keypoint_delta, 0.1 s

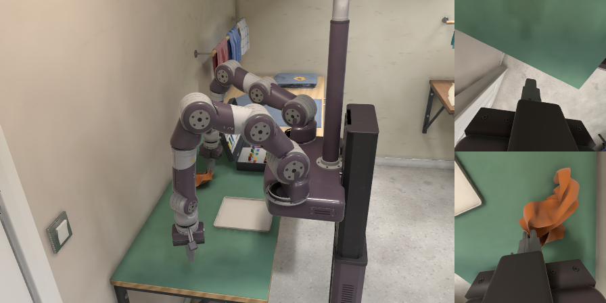R -131 943 1615, -9 100 3, -92 -9 39, 3. L -163 882 971, -1 100 9, 100 0 7, 0. Base. Camera 1040, -3 47 88, 100 6 0

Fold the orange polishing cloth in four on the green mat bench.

R498452492489500499480496501 L500500500504500501495500500 B500500500
